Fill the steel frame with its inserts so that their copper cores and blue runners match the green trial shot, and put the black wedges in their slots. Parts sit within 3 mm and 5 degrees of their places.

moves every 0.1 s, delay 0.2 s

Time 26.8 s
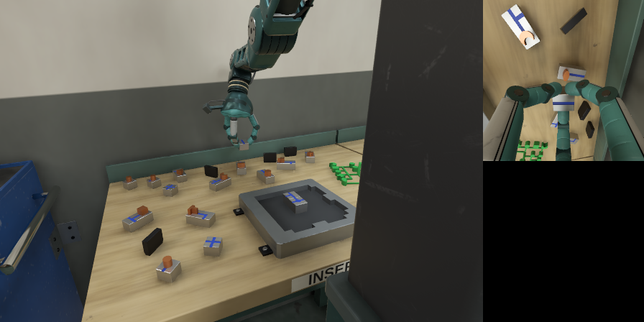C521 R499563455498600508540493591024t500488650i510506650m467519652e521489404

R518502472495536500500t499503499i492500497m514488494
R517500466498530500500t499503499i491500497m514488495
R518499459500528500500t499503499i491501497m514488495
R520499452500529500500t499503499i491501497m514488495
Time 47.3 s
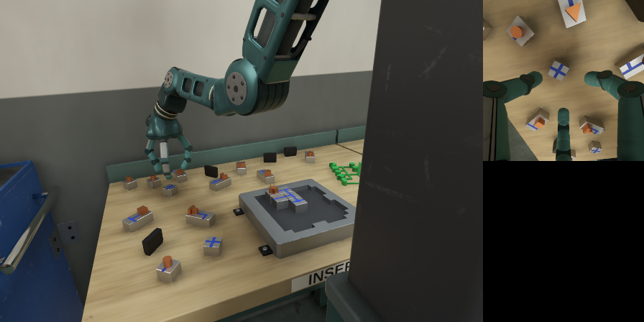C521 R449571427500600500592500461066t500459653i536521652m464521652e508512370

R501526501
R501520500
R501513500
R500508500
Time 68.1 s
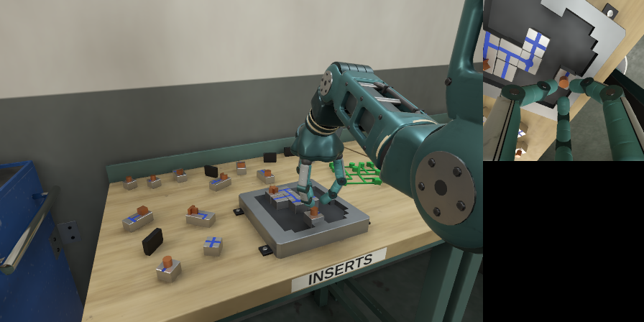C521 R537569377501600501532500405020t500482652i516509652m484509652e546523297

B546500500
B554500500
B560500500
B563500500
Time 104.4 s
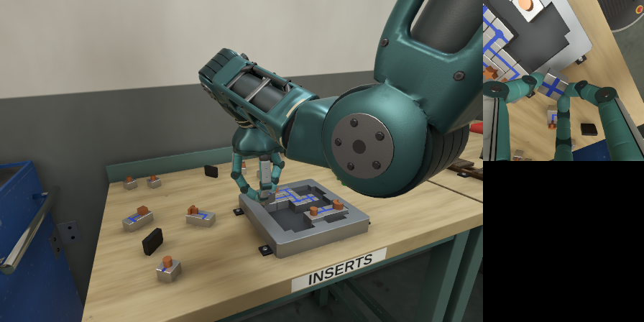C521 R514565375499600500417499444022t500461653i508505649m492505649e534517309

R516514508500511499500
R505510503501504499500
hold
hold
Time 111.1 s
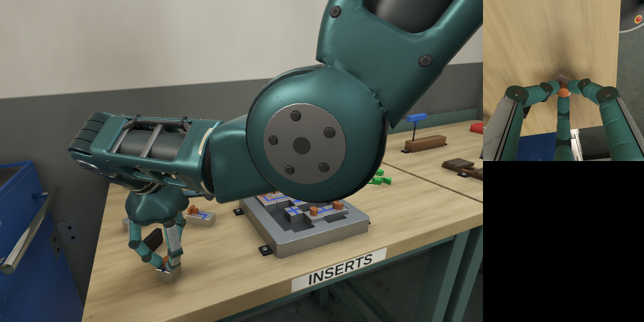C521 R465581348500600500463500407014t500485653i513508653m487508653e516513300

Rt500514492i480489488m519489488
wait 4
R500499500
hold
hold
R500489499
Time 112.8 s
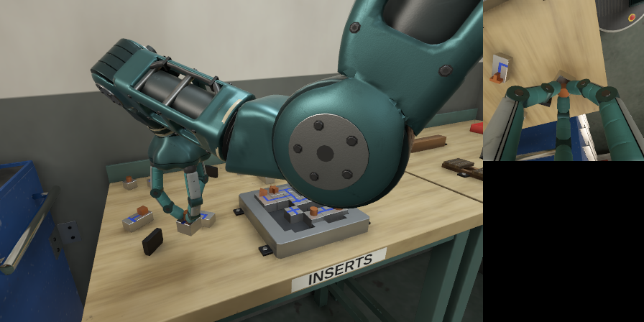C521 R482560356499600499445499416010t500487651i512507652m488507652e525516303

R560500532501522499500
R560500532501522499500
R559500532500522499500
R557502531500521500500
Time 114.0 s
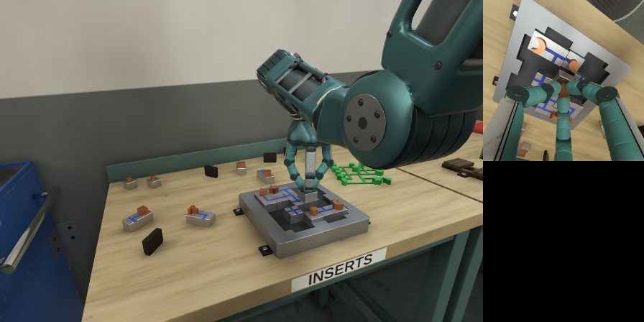C521 R535565383500600500406500466010t500487651i512507652m488507652e540515315

R500508501499499502500
R500509501499499502500
R500508500
R500505500
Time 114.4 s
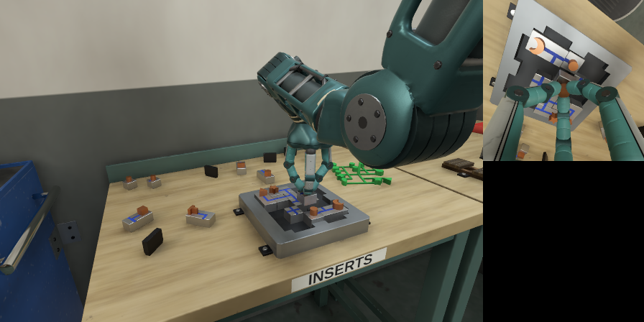C521 R535568383498600499406498465010t500487651i512507652m488507652e540515315

R500503500
R500502500t500518490i474486481m525487482
R500502499i474486481m525487482
Ri474486481m525487482
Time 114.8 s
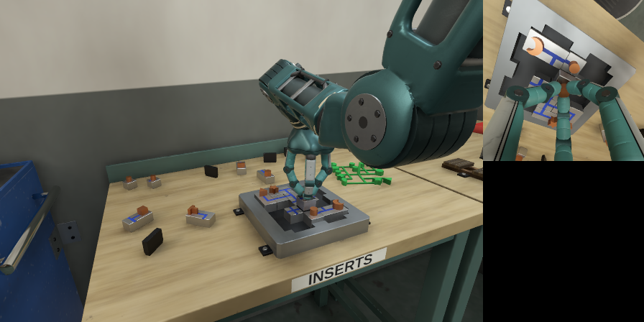C521 R535570383498600498406497465010t500487651i512507652m488507652e540515315

R500500500i474486481m525487482
Ri474486481m525487482
Ri474487482m525487483
Ri474487482m525487483
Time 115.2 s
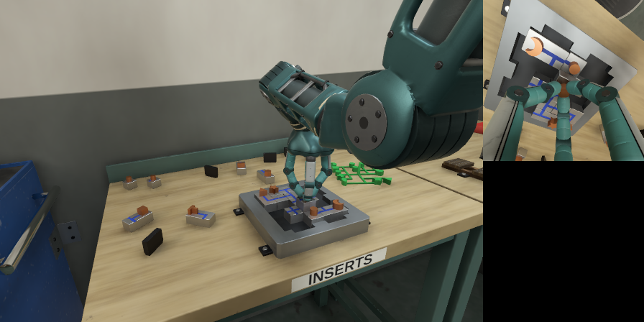C521 R535571383498600498406497465010t500487651i511507652m488507652e540515315

R500501500i474487481m525487482
R500504499i474487481m525487482
R500508499i474487481m525487482
R500511500i474487482m525487483
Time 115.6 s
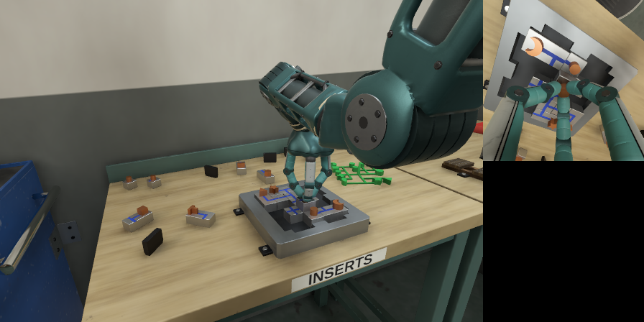C521 R535571383498600498406497465010t500487651i511507652m488507652e540515315

R500509500i474487482m525487483
R500505500i474487481m525487482
R500502500i474487481m526487482
Ri474487481m526487482
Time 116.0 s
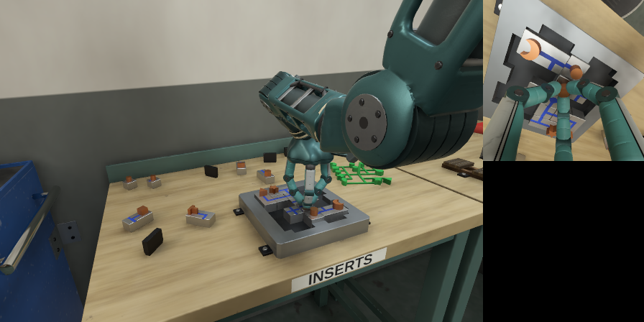C521 R535575383498600498406497465010t500487651i511507652m488507652e540515315

Ri474487481m526487482
Ri474487481m526487482
R500500500t500514493i480490487m520490488
Rt500505498i493496497m507497497
Rt500499500i501500500m499500500
Rt500499500
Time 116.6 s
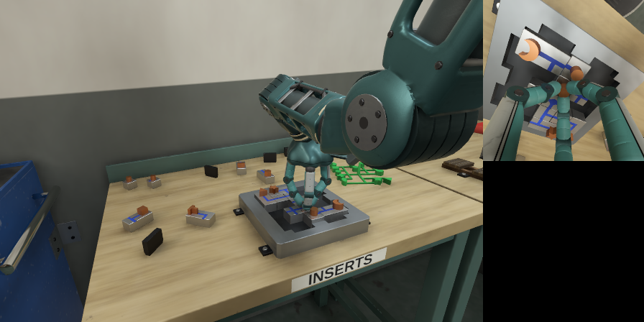C521 R535576383498600498406497465011t500487652i512507652m488507652e540515315

Rt500498499i501501499m499501499
Ri501501499m499501499
hold
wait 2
Ri501500500
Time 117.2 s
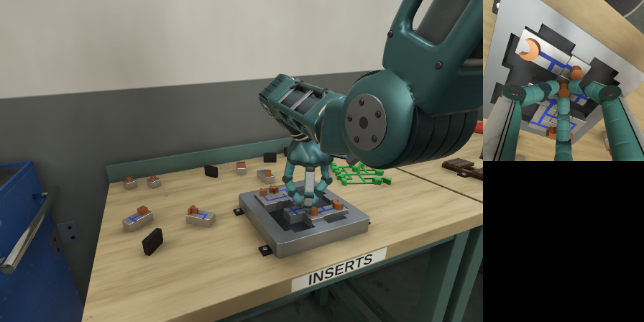C521 R535576383498600498406497465018t500483651i515509652m485509652e540515315

Rt500498501m499501501
Ri501501501
Rt500498501
R500499500
R501491500
R501482500
R506480500500502500500
R514483501500505500500t500497500i503502500m497502500
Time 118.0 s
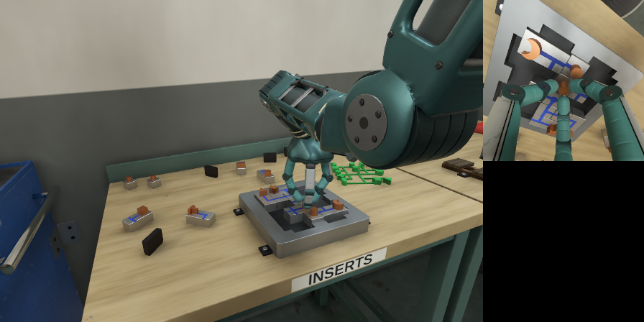C521 R535572383498600498406497465019t500482652i516509652m484509652e540515315

R535490504500510499500t500493500i506503500m494503500
R555497506500516499500
R566500507500520499500
R569500507500520499500
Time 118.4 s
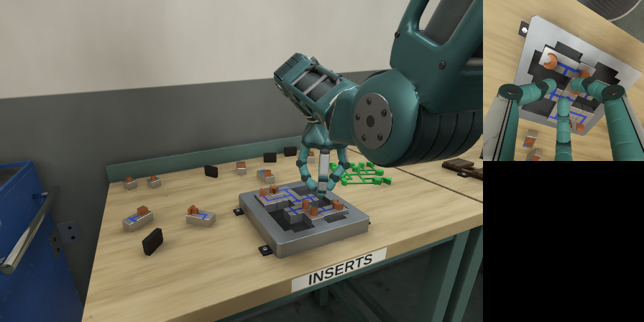C521 R550567384498600499402498480030t500477652i520511652m480511652e545515316

R567500507501519499500
R562500506501518499500
R546500504500513498500
R529500503500508498500
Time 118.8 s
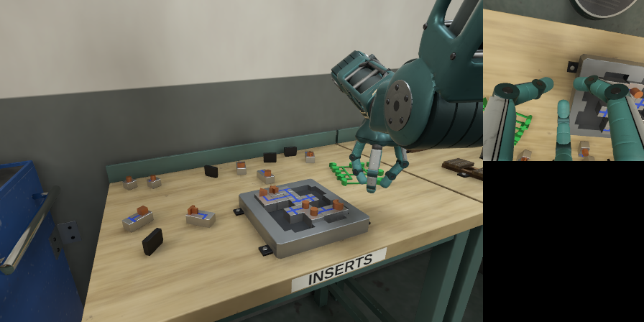C521 R579567386499600500400499509033t500475652i521512653m479512652e555513322

R513500502500504499500
R504500501
hold
hold
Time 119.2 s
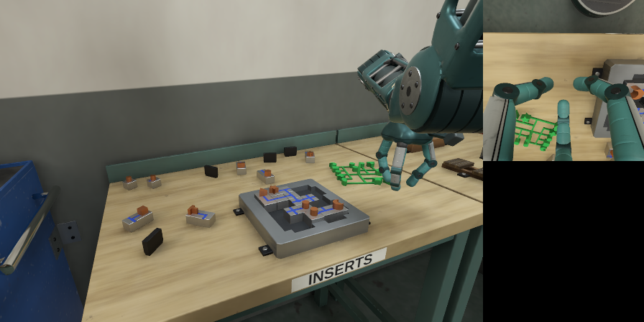C521 R587568387500600500401500517033t500475652i521512653m479512652e559511325

hold
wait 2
R499500500
hold
hold
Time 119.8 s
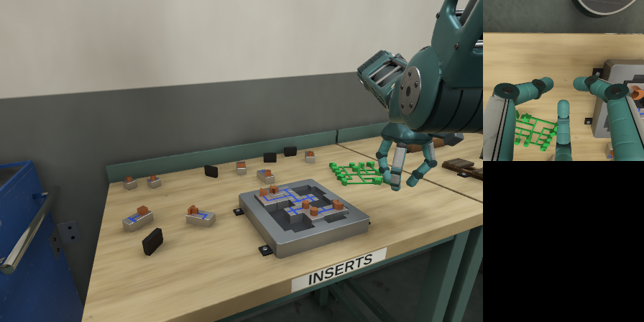C521 R587568387500600500401500517033t500475652i521512653m479512652e558511325

hold
B502500500
B509500500
B519500500
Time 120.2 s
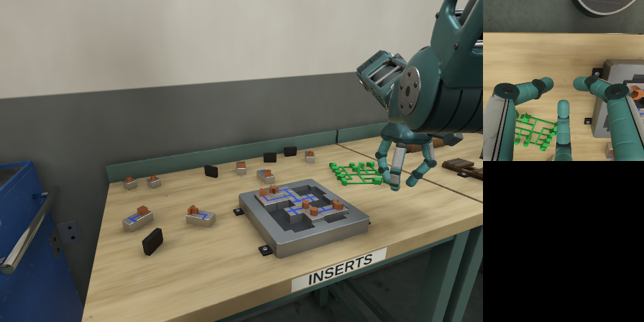C521 R587567387500600500401500517033t500475652i521512653m479512652e558511325

B529500501
B538500501
B546500501
B552500501
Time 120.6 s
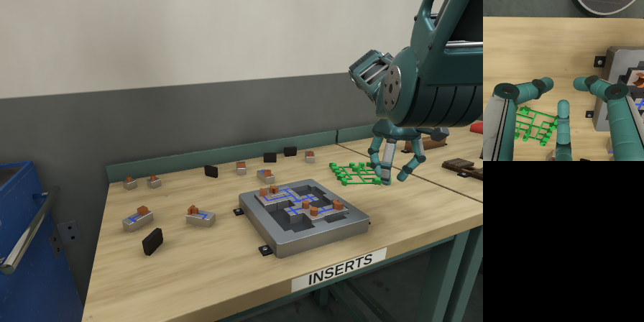C521 R584567398500600500401500516033t500475652i521512653m479512652e555511336

B558500501
B563500501
B566500501
B568500501
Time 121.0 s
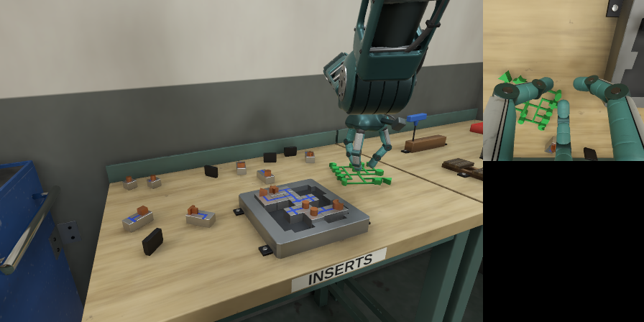C521 R576567422500600500401500516033t500475652i521512653m479512652e548511360

B568500502
B567500502
B563500502
B559500501
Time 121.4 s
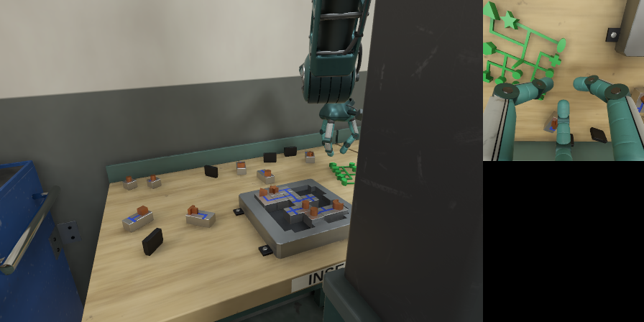C521 R568568451500600500401500516033t500475652i521512653m479512652e540511389

B553500501
B547500501
B539500501
B530500501
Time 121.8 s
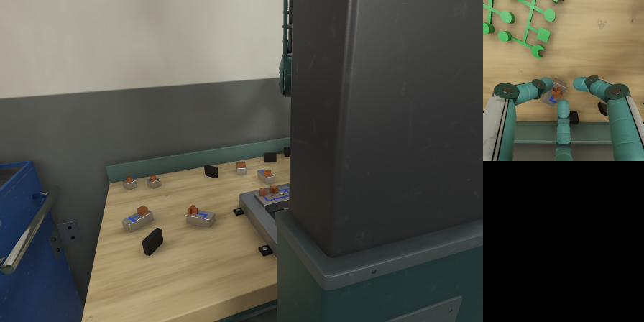C521 R561568474500600499401500515033t500475652i521512653m479512652e533511412

B521500500
B511500500
hold
hold
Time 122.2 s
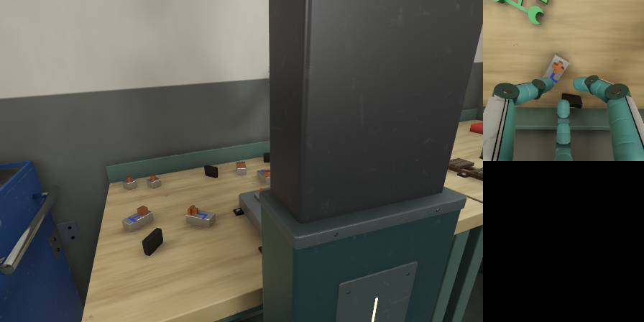C521 R558568484500600499401500515033t500475652i521512653m479512652e530511421

hold
hold
hold
hold
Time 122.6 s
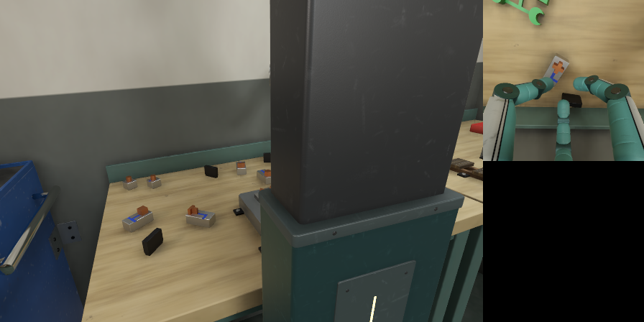C521 R558567483500600500401500515033t500475652i521512653m479512652e530511421

hold
hold
hold
R501500499
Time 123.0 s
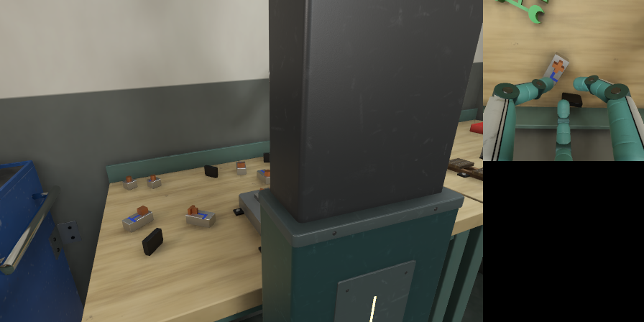C521 R558568483500600500401500515033t500475652i521512653m479512652e530511421

R501500499
R502501497500501500500
R504503496
R503505496
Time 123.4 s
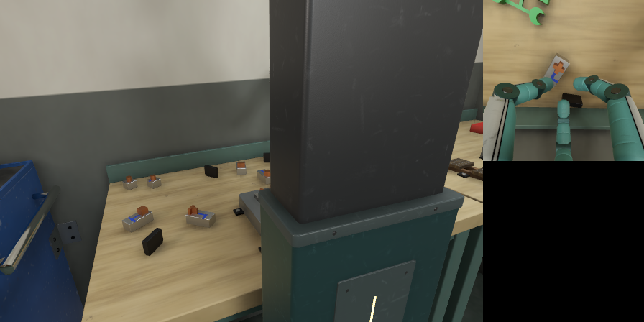C521 R559568483500600500401500516033t500475652i521512653m479512652e531511420

R502506497
R501505499
R500503501
hold
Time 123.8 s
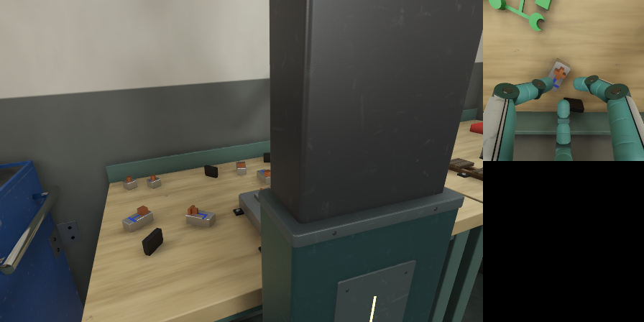C521 R560570481500600500401500516033t500475652i521512653m479512652e531512419

R500500500
hold
hold
R501507499
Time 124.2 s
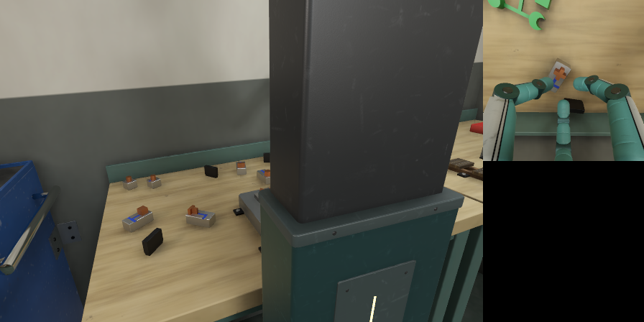C521 R560570482500600500401500516033t500475652i521512653m479512652e531512419

R502515499500501500500
R503518499
R503517499501501500500
R501514499
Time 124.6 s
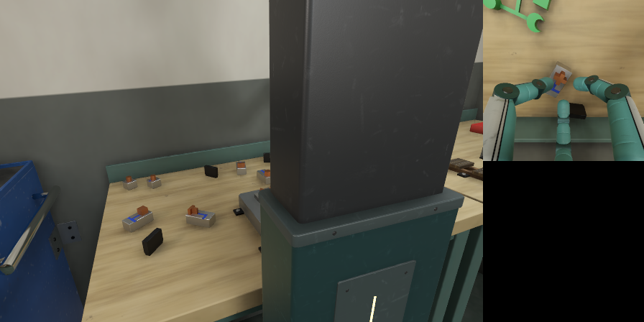C521 R560576481500600500401500517033t500475652i521512653m479512652e531512420

R500511499
R500507500
R500505500
hold
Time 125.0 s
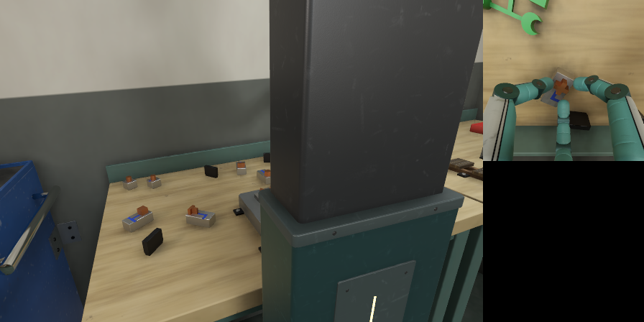C521 R561581481500600500402500517033t500475652i521512653m479512652e532511420

R500501500
Rt500502500i497499500m502499500
Rt500504500i496497500m504498500
hold
Rt500504501i495497500m504498500
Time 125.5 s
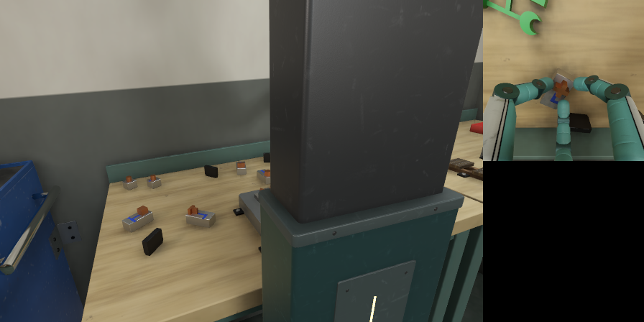C521 R561581481500600501402500517031t500476652i520512653m479512652e532511420

Rt500499500i495497500m504498500
Ri495497500m504498500
Ri495497500m504498500
Ri495497500m504498500
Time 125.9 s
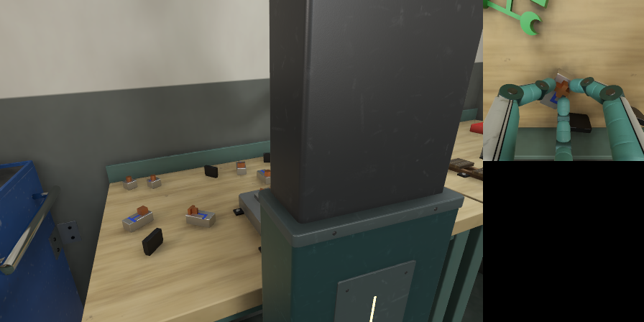C521 R561581481500600501402500517022t500478653i515509653m484509652e532511420

Ri499500499m504498500
Ri500500499m504497500
Rm505497500
Rt500508497i489494494m510494494
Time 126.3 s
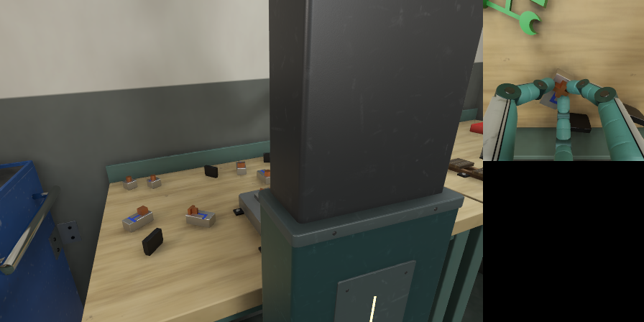C521 R561581481500600501402500517017t500477652i512507653m488507653e532511420

Rt500524488i470483478m528484477
Rt500536476i459476458m540477456
Rt500532480i463479465m536479464
Rt500528483i468481471m532482470
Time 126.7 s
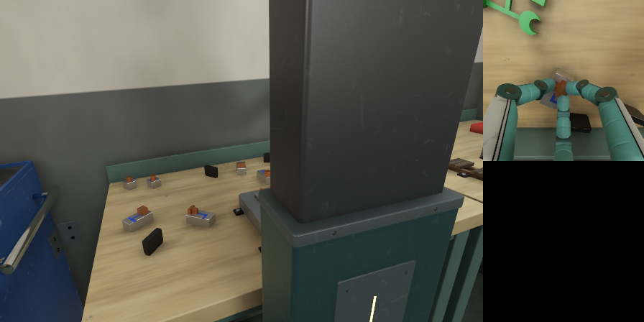C521 R561581481500600500402500517011t500479651i509505651m491505652e532511420

Rt500527484m532482471
hold
hold
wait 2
R500498500
